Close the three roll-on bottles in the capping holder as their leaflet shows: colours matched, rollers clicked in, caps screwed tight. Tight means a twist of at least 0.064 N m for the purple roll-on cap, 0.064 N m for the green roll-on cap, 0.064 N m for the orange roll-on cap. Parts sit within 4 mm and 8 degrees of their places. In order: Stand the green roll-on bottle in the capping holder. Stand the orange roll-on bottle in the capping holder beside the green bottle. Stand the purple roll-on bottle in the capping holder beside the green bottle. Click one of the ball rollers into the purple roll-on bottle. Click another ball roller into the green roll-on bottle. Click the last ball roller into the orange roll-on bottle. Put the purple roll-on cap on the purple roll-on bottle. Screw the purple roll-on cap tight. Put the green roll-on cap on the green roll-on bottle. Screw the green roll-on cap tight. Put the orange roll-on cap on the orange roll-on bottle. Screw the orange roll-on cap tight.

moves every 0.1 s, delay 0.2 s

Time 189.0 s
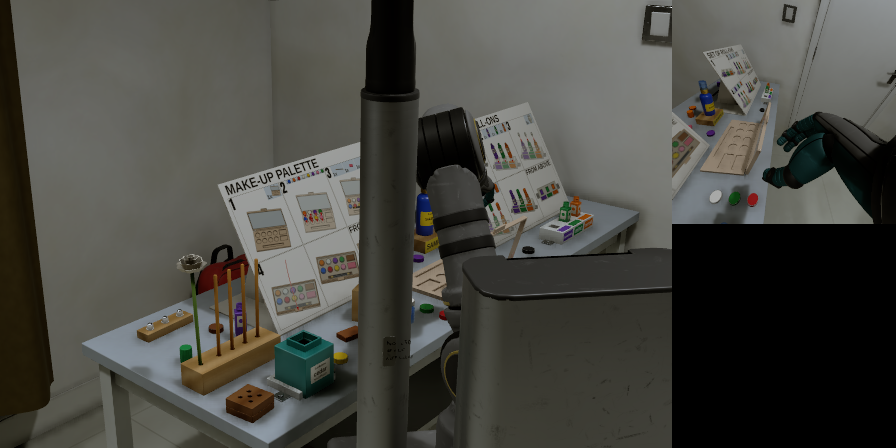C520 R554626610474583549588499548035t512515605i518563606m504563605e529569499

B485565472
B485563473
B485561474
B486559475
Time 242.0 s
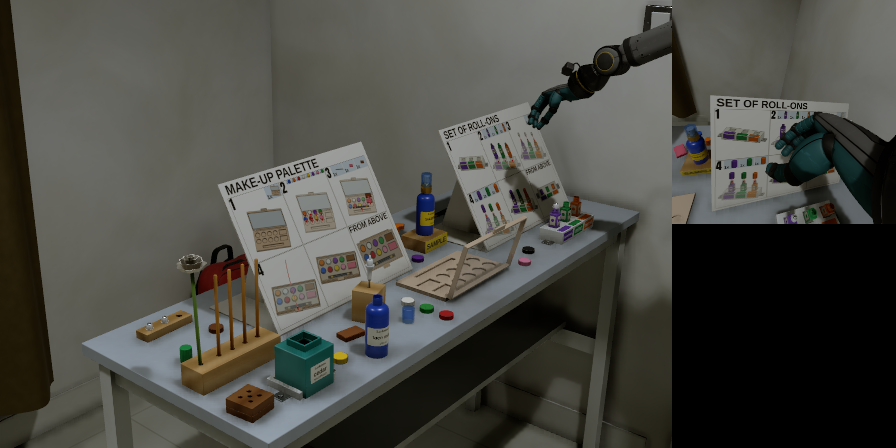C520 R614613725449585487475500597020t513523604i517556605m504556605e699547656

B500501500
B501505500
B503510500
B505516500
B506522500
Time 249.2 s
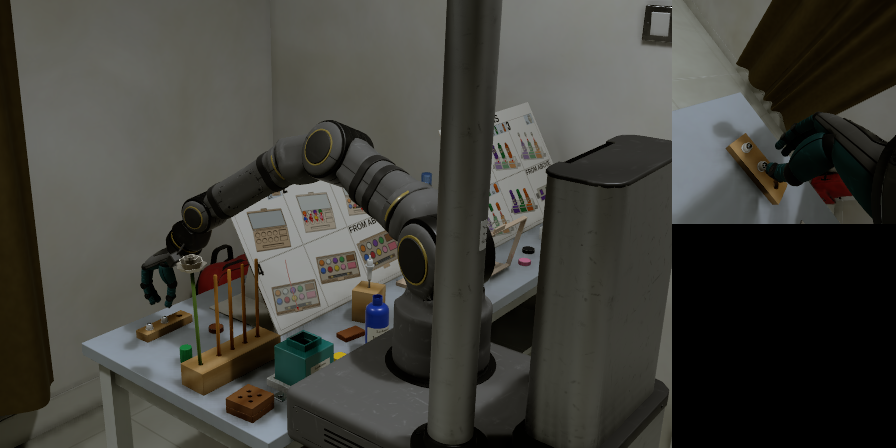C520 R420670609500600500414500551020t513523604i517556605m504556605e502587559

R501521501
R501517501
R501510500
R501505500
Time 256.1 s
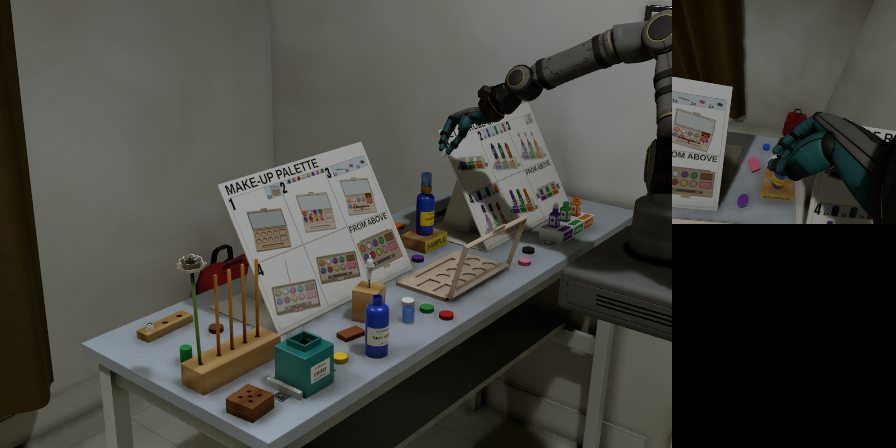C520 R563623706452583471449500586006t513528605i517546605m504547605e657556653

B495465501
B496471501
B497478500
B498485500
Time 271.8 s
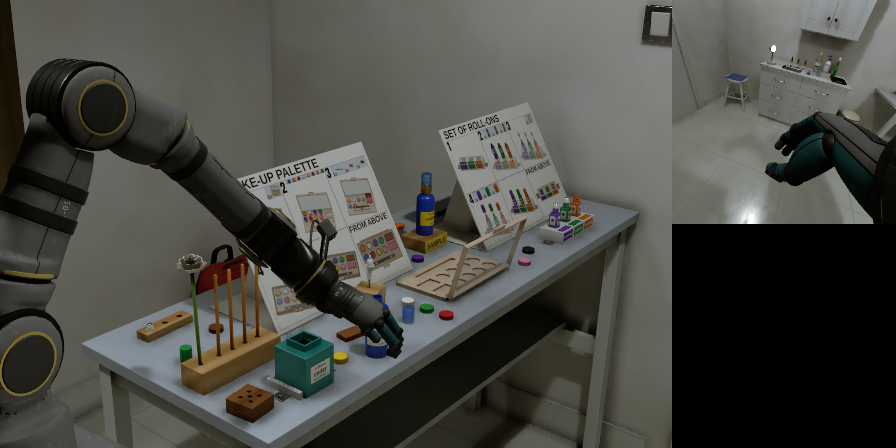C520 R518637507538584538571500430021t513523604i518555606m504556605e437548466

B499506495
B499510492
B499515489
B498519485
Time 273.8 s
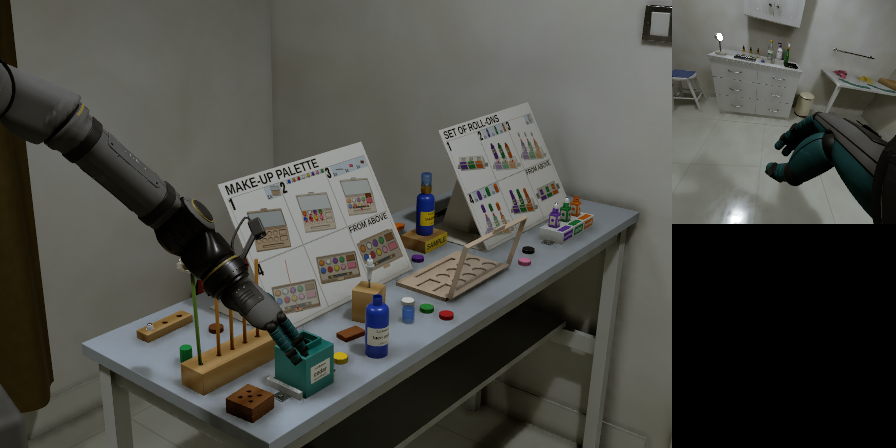C520 R486637503549584522541500409021t513523604i518555606m504556605e395548495

B496575441
B496577439
B496578438
B496579437
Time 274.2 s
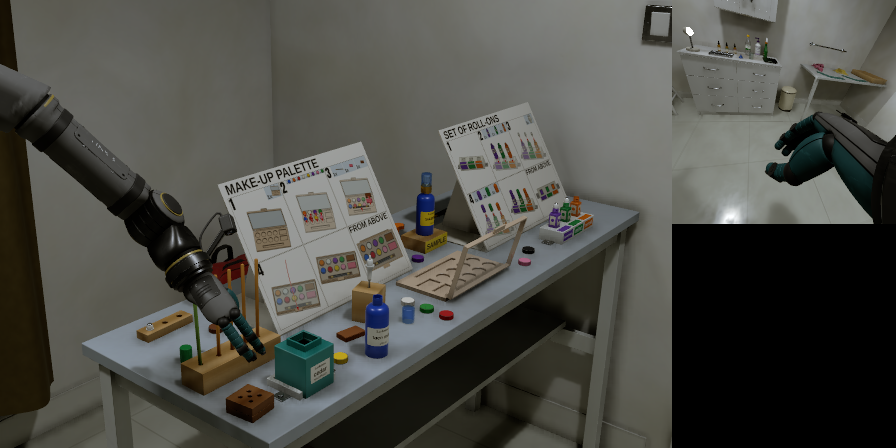C520 R472637505552584514526500403021t513523604i518555606m504556605e381548512

B496580437
B496581436
B496582436
B496582436
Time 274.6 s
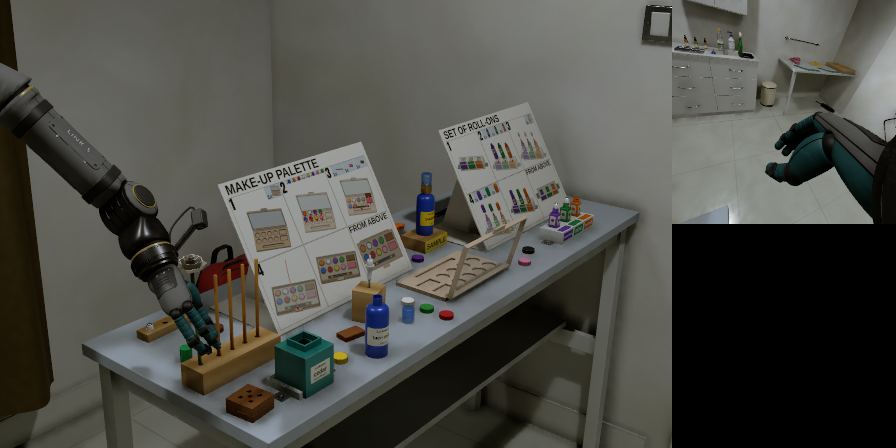C520 R456637510554584503506500400021t513523604i518555606m504556605e367548538

B497582436
B497582435
B496581436
B496580437
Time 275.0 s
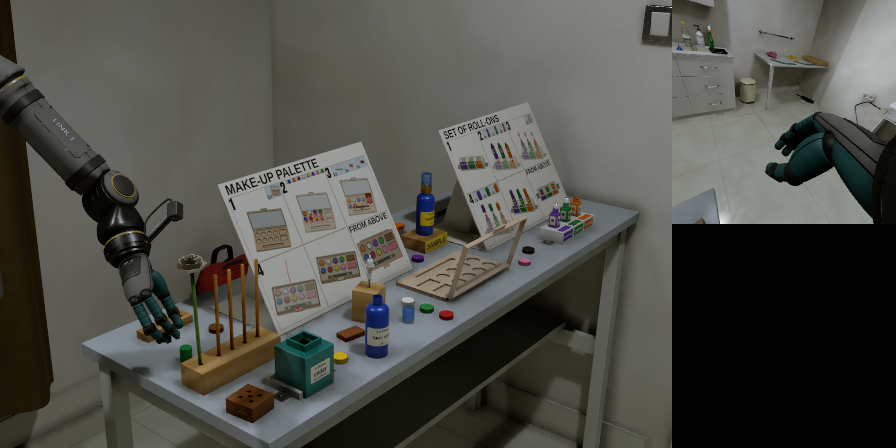C520 R443637517554584495490500400021t513523604i518555606m504556605e361548555

B496579437
B496579438
B496577439
B496575441
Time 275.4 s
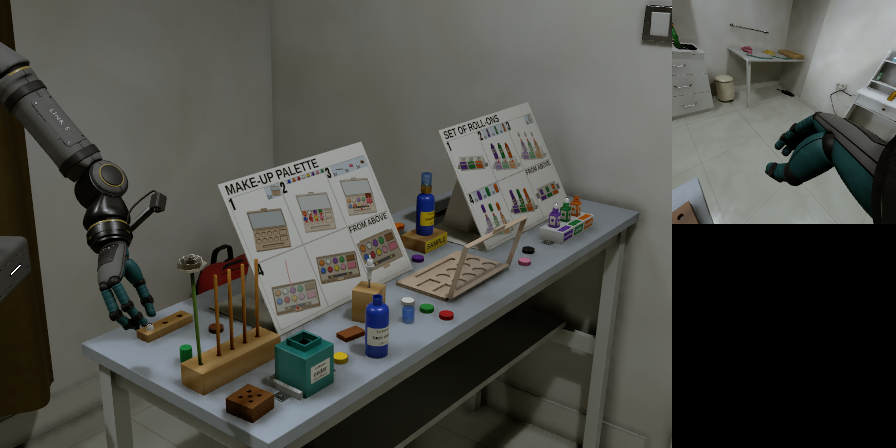C520 R430637528552584484470500404021t513523604i518555606m504556605e356548585

B496573442
B496572444
B497569446
B497566448
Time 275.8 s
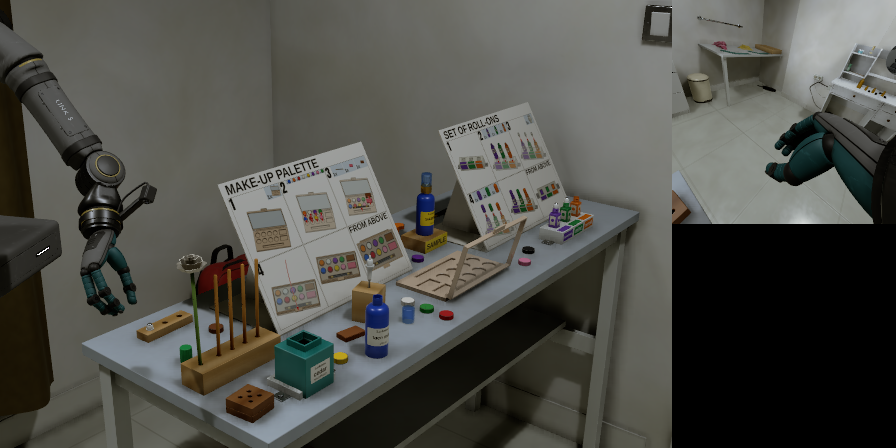C520 R422637538549584477457500410021t513523604i518555606m504556605e356548602

B496563450
B496561452
B496558454
B497555457
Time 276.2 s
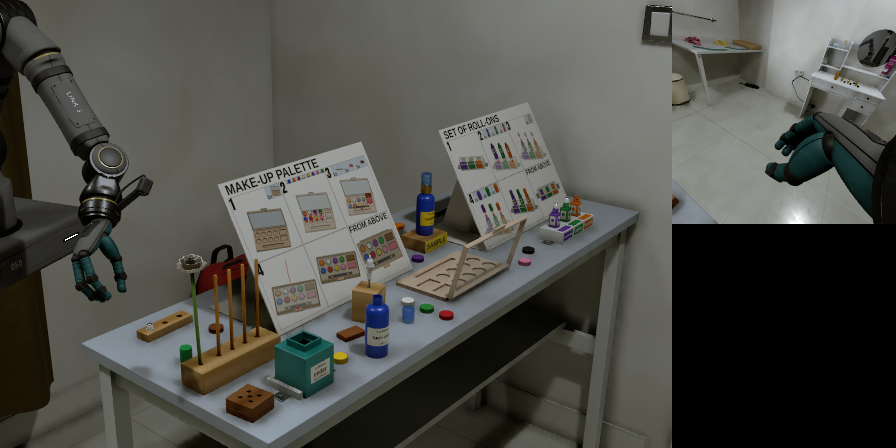C520 R415637549545584470444500417021t513523604i518555606m504556605e360548622

B497551459
B497548462
B496544465
B497540469
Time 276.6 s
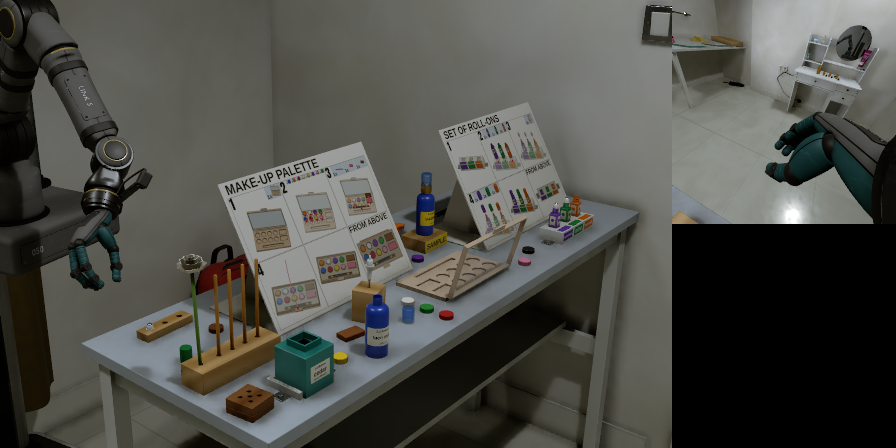C520 R410637559541584464434500425021t513523604i518555606m504556605e365548638

B497536472
B498532475
B497528478
B498523481
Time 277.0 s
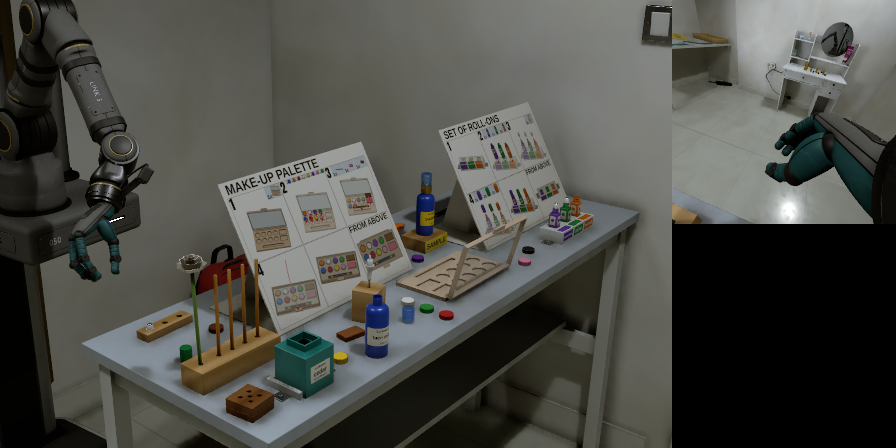C520 R408637567537584461427500432021t513523604i518555606m504556605e371548652

B498519484
B499515488
B499511492
B499506495
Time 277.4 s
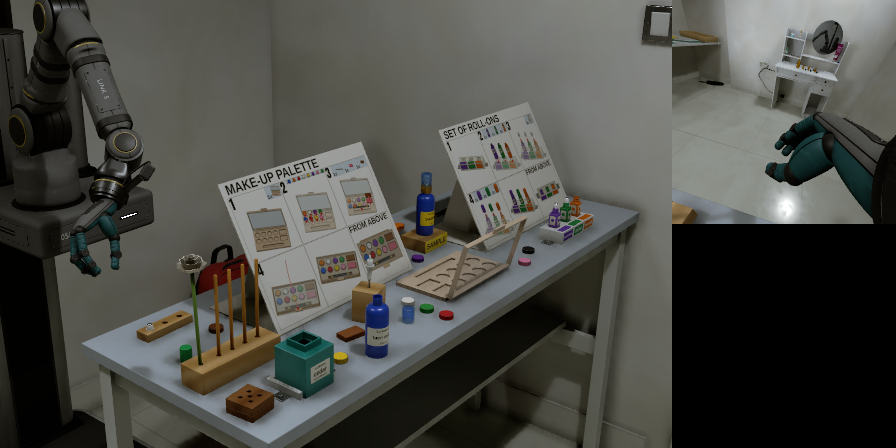C520 R407637571535584459424500435021t513523604i518555606m504556605e373548656

hold
hold
hold
hold
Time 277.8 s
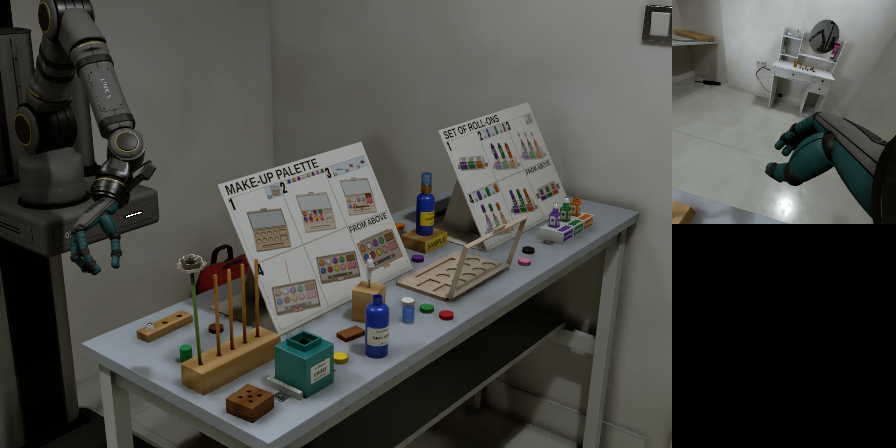C520 R406637573534584458423500437021t513523604i518555606m504556605e374548658

R501504502501497501500
R502510506503493502500
R505520515505485505500
R510529525507477508500
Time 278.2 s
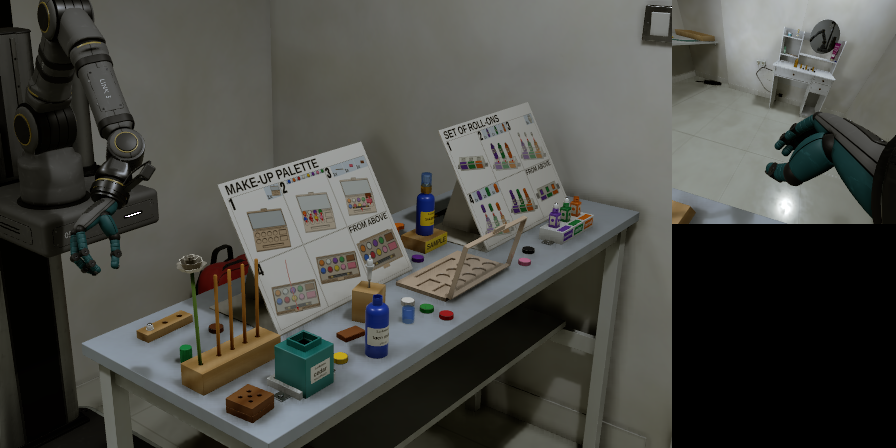C520 R406638573534585460424500435021t513523604i518555606m504556605e374548658

R514538534510469512500
R517544541512463516500
R518547544512461521500
R518548544511461524500
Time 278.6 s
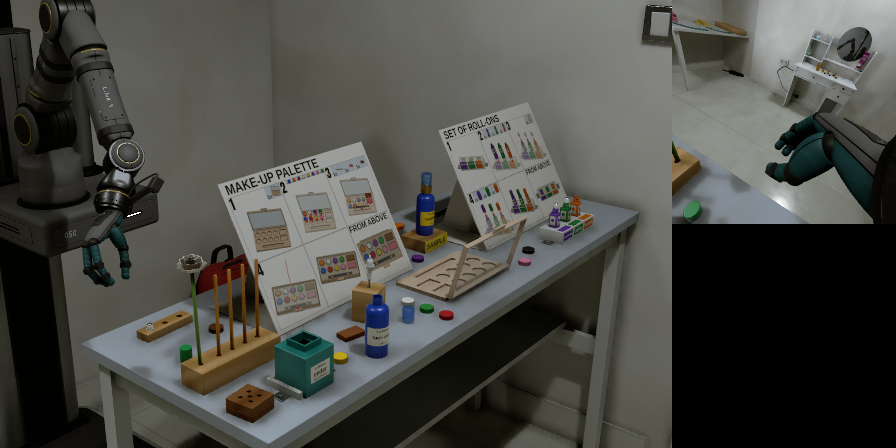C520 R409647581534590475442499419021t513523604i518555606m504556605e375548658

R517546542508464525500
R515542537506469524500
R510532528504477519500
R506521518502484514500
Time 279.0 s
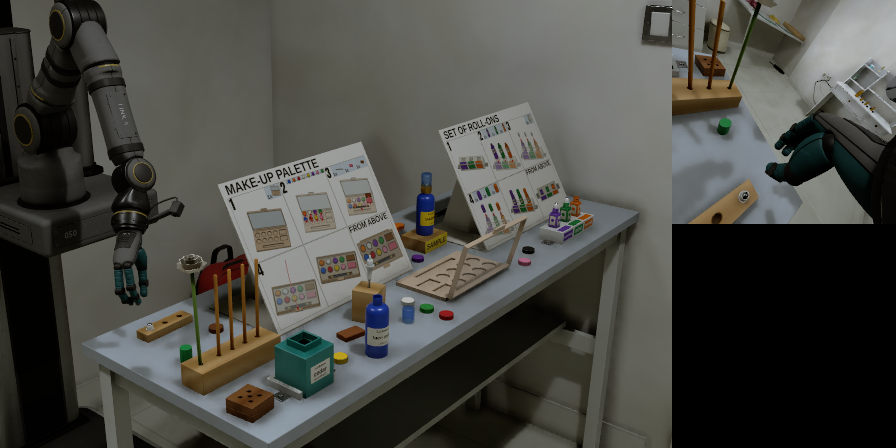C520 R414663596515599496480499402021t513523604i518555606m504556605e380551657

R502511510
hold
hold
hold
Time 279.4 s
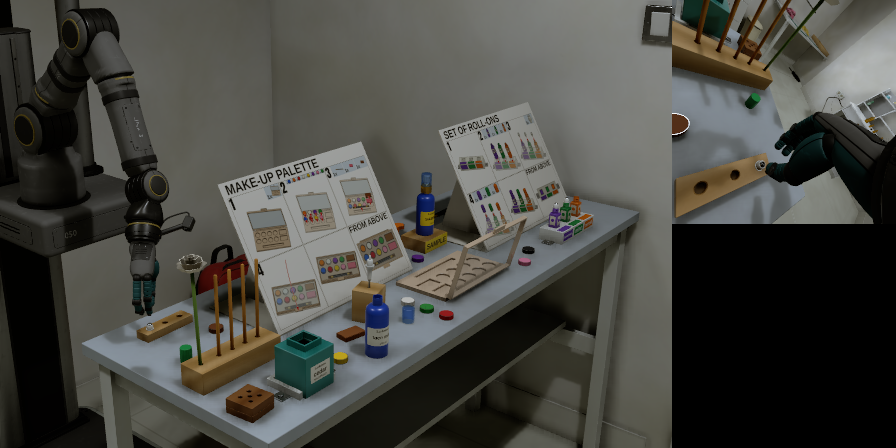C520 R416670602500600499498499400021t513523604i518555606m504556605e385555656

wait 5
R501504499
R501510499501499500500
R501518499
R501523499
R501522499
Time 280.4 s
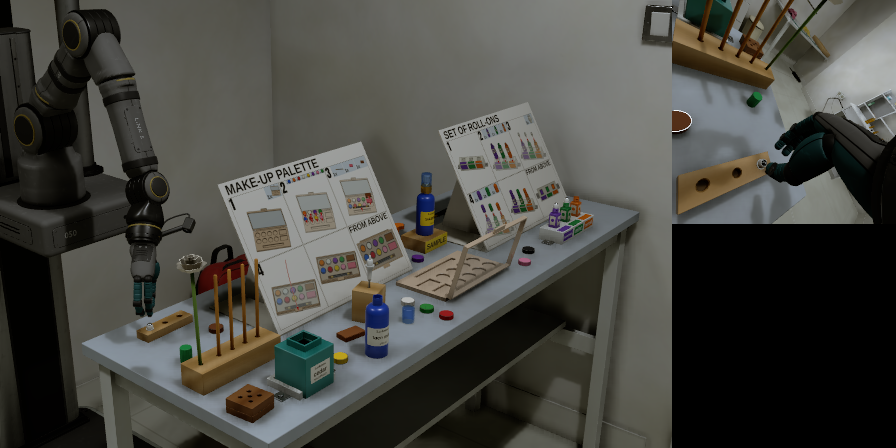C520 R416672602500600500499500400021t513523604i518555606m504556605e387557655

R500517500
R500510500500500500500
hold
hold
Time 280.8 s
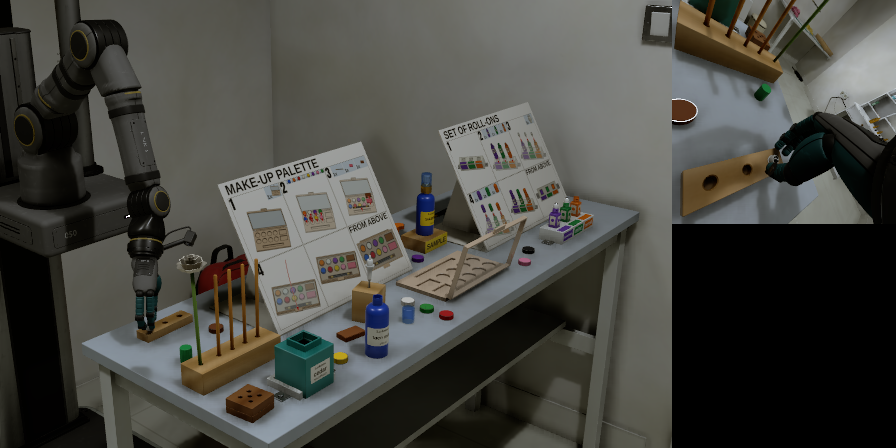C520 R416678602500600500499500400021t513523604i518555606m504556605e390561652

Rt500502500i500496499m500498500
Rt500504500i500494499m500496500
Rt500504500i500494500m500496500
Rt500504500m500496500
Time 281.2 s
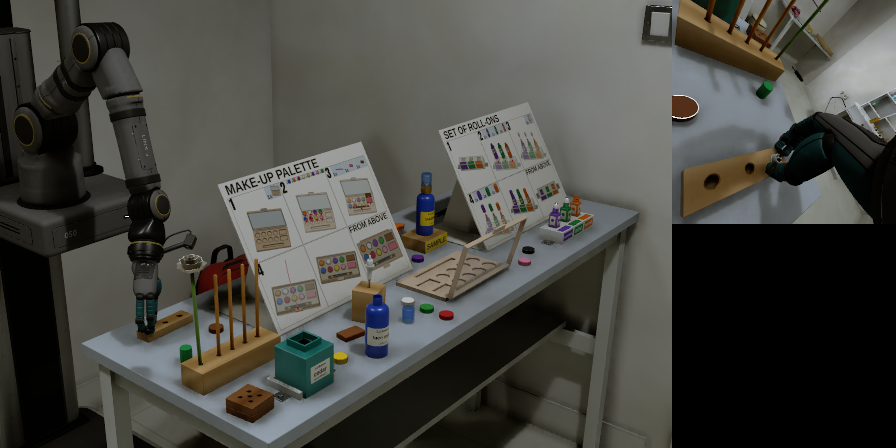C520 R416679602500600500499500400017t513524604i518552605m504554605e390561652

Rt500504500i500497500m500496500
Rt500504500m500496500
Rt500502500i500499500m500499500
Rt500503499i500497499
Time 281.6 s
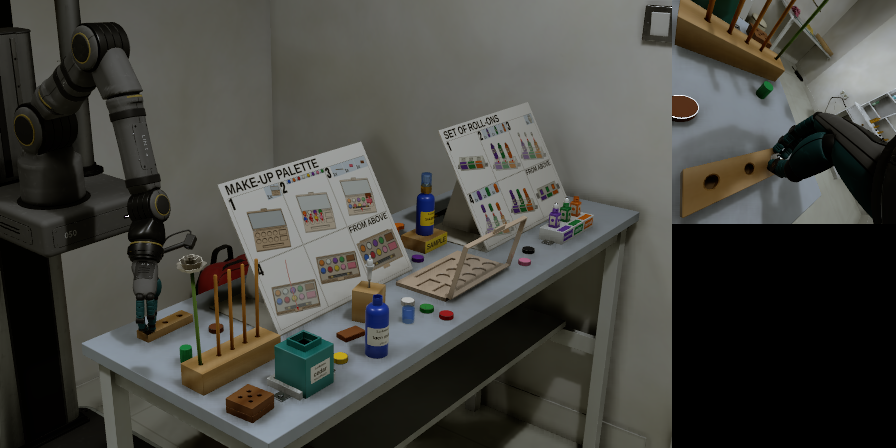C520 R416679602500600500499500400008t513528604i518548605m504549605e390561652

Rt500507498i499495498m500499499
Rt501509497i499493498m500498499
R500500499t500507498i499495498
Rt501505498
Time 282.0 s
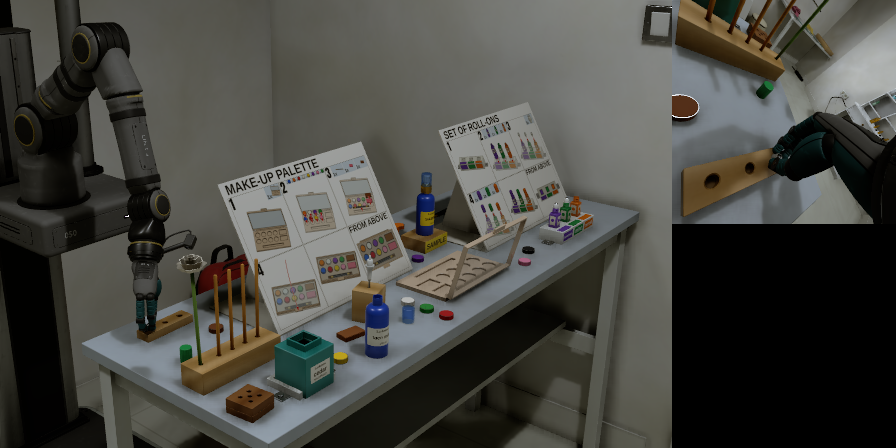C520 R416679602500600500499500400006t513530604i518547605m504549605e390561652

hold
Ri500496499
hold
hold
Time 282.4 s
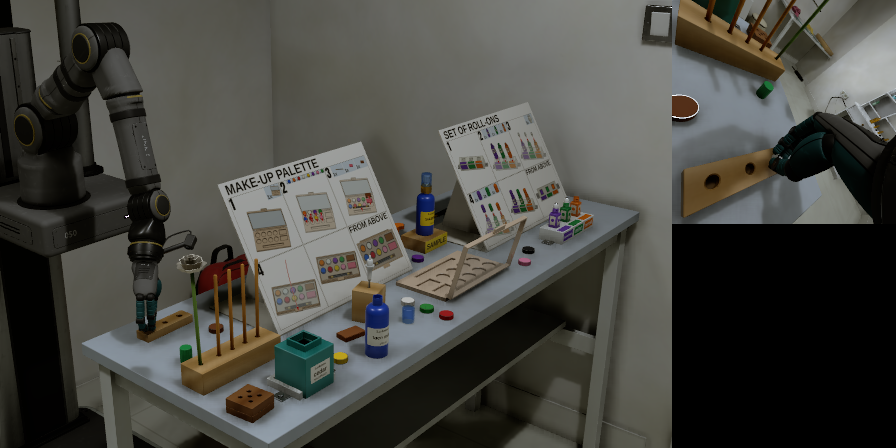C520 R416679602500600500499500400006t513530604i517546605m503549605e391561652

R500493500
R500484500
R501466501500499498500
R502449501500498497500
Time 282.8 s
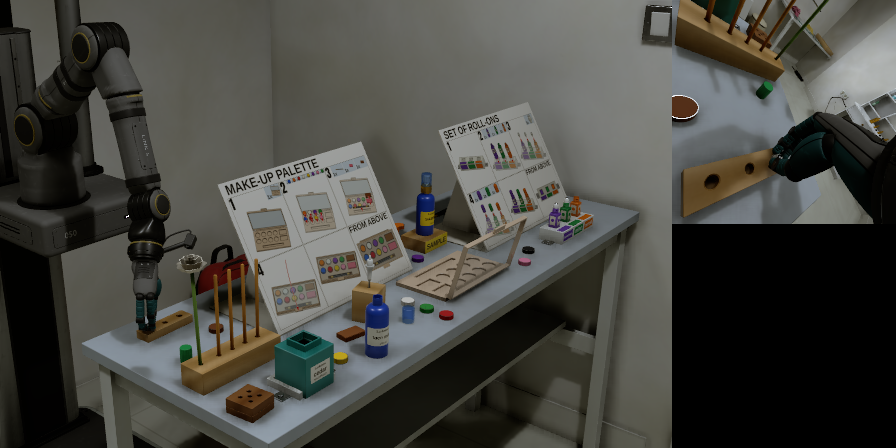C520 R416677602500600500499500400006t513530604i517546605m503549605e390560653

R505434502500497495500
R508425502500496494500
R514421502501494492500t501507498i500495498m500498499
R518421502501492490500t501508498i500494498m500497499
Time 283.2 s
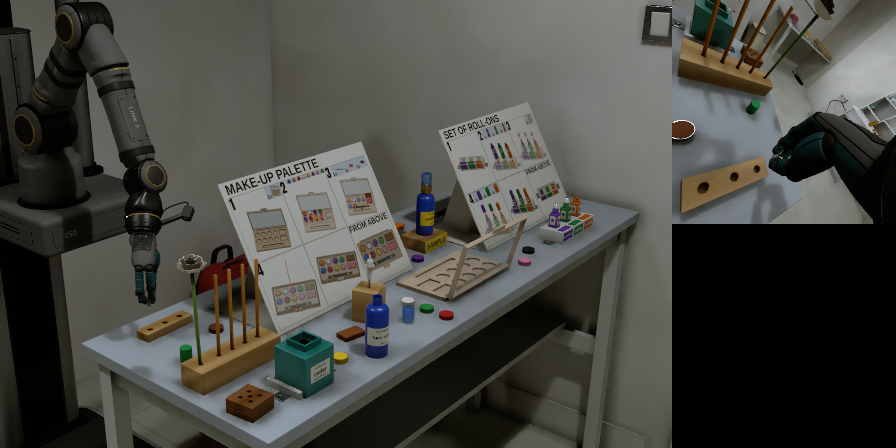C520 R418659603505600500502500400006t513530604i517546605m503549605e378549660

R524425500501489487500
R528430499501488486500t501508498
R532438498502487485500i499494498m500497499
R534446498503487485500t501507498i499495498
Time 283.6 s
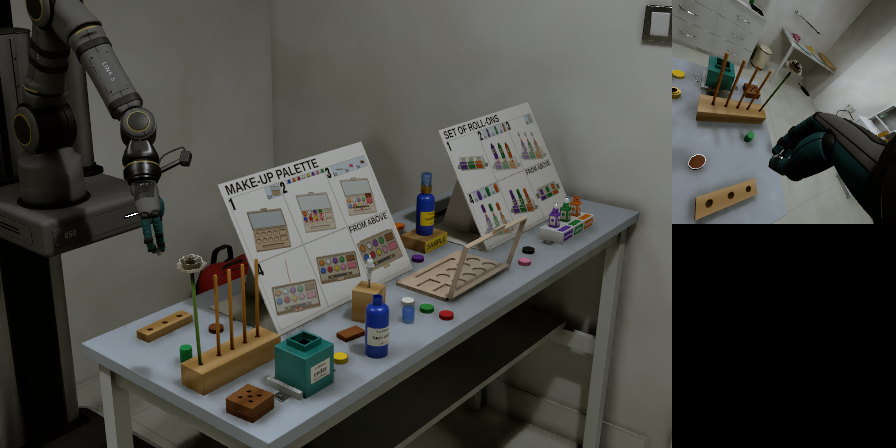C520 R425635603517599502512500401005t513530604i518546605m503549605e364542669

R535454497503487485500t500506498
R535460497503487486500i500496498m500498499
R537466496504487486500
R539471496505486486500t501508498i500495498
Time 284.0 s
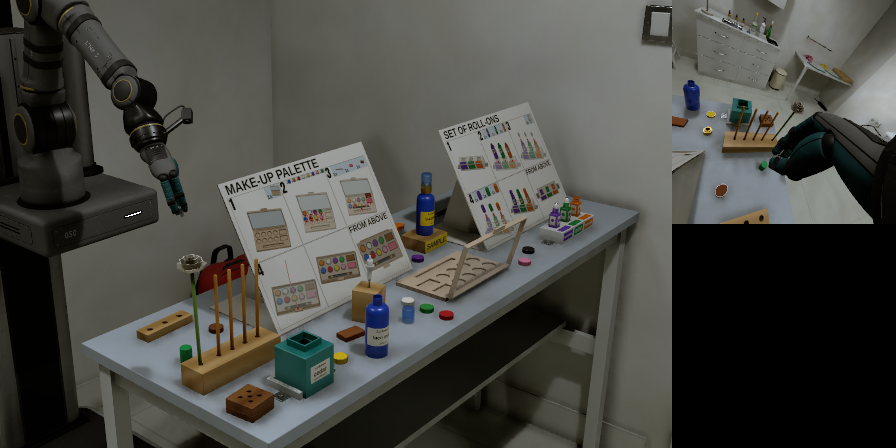C520 R435620603530595508524501403005t513530604i518546605m503548605e360541671

R544477495505486485500m501497499
R547483494505486485500t501509497i499494498
R541493494505488487500m501496498
R530501494504492491500m500495498
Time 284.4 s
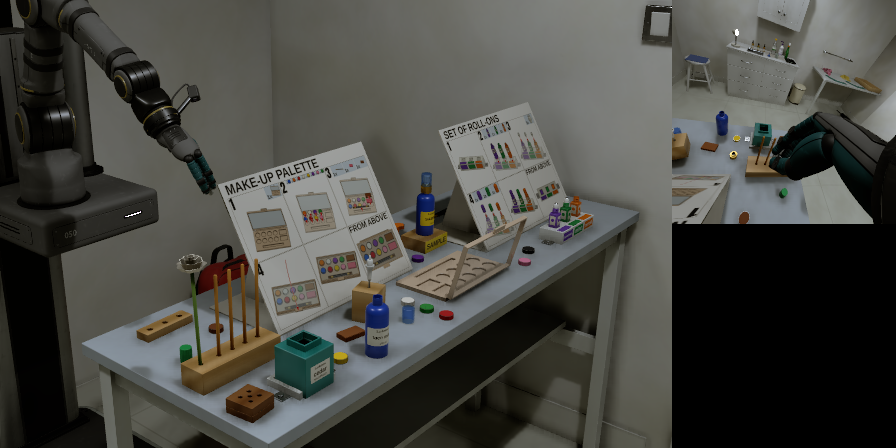C520 R450610602543588519540500408004t513531604i518545604m504549605e362542665

R517505496503495494500
R508504498501498497500t501507498i500496499m500496499
Rt501505499i500497499m500497499
hold
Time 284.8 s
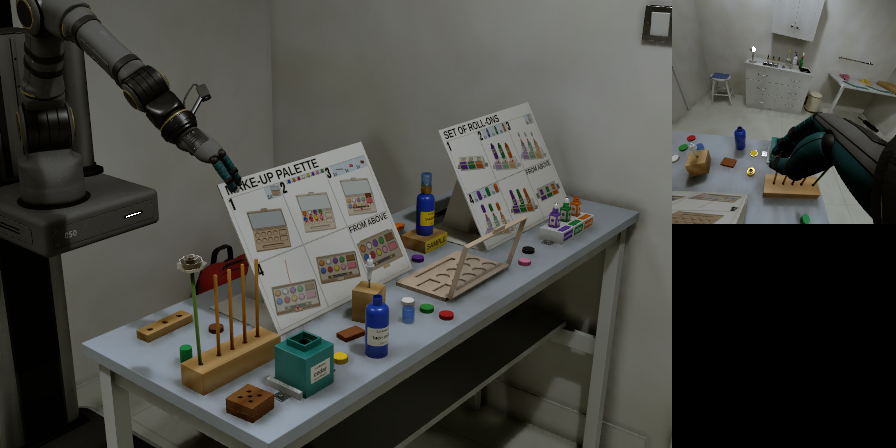C520 R457611601548584526546500411004t513531604i518545605m503549605e364545659

hold
Ri499498499
Rt501505499
Rt501504499 B500501500
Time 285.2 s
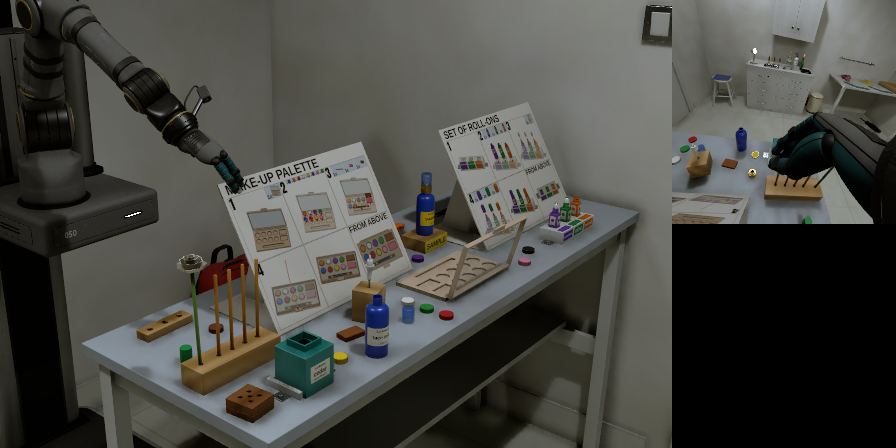C520 R458611601549583526547500411004t513530604i518545605m503549605e365545658

B501505500
Rt500504499m501498499 B501511500
Ri500498500 B502517500
Rt500503499 B503522500
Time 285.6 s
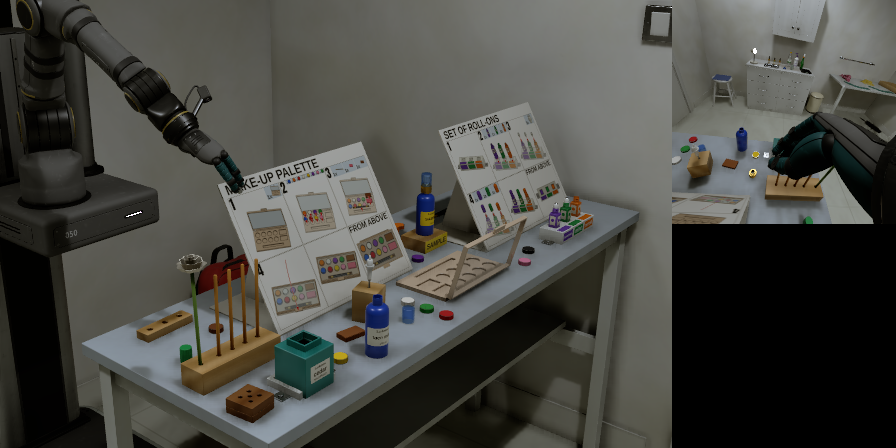C520 R458611601549583526546500411005t513530604i517546605m503548605e365545658

Rm500498499 B504527500
B504533500
B504539500
Rt499503499 B505544500
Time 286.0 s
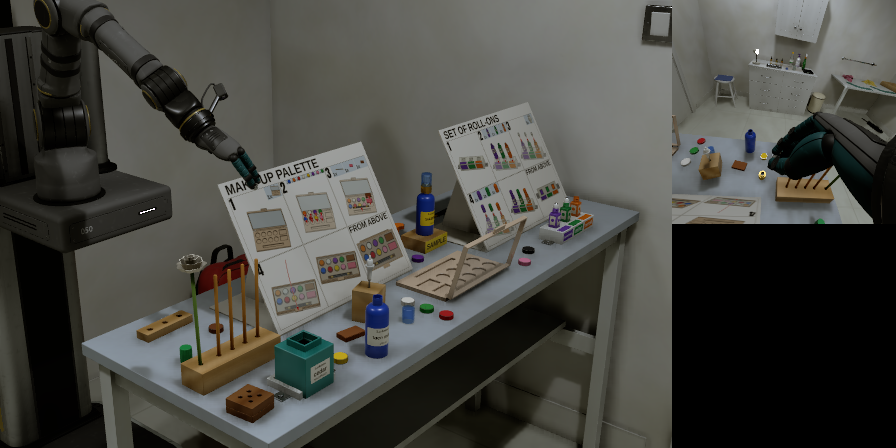C520 R467611609549583526547500411005t513529604i518546605m504548605e374545667

Ri500499499 B506548499
B507552499
B507557500
Rt500504499i500498500 B508561500
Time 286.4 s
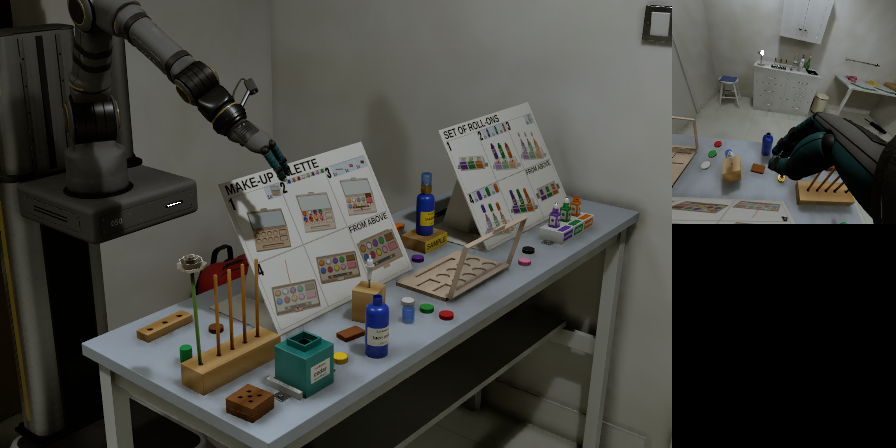C520 R480611622549583526546500411005t513529604i518546605m503548605e387545680

Rt500505498i500497499 B508565500
Rt500506498 B509568500
Rm500497499 B509571500
B509573499
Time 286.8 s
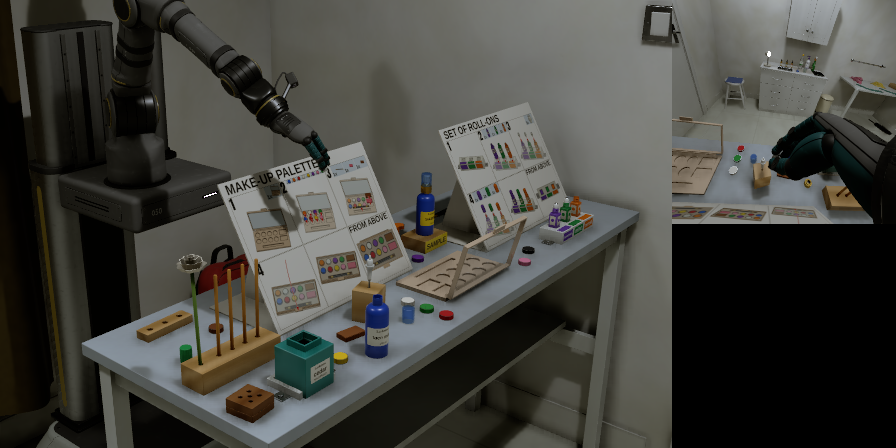C520 R499611640549583526546500411005t513530604i518545605m503549605e406545698

Rt500507498i499497499 B509576499
B510577500
B510578500
Ri500496499 B510579500
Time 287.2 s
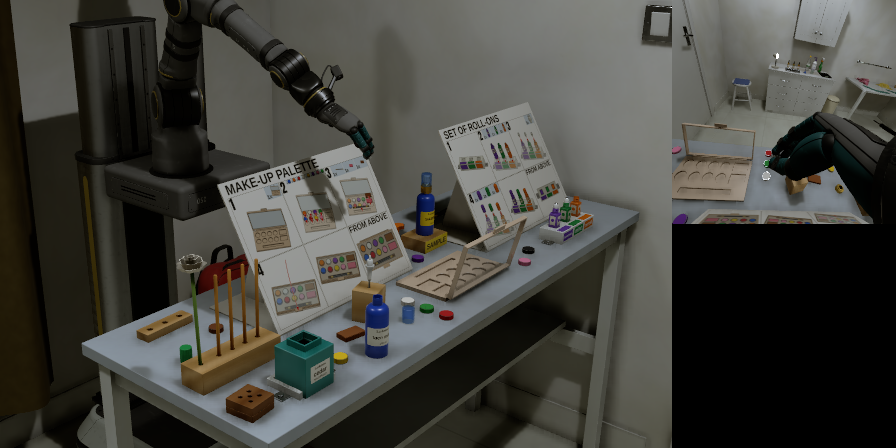C520 R521611661549583525546500411004t513530604i518545605m503549605e428545719

B510580500
Rt500505499 B510580500
B510579499
Rt500505499i500498499 B510578499
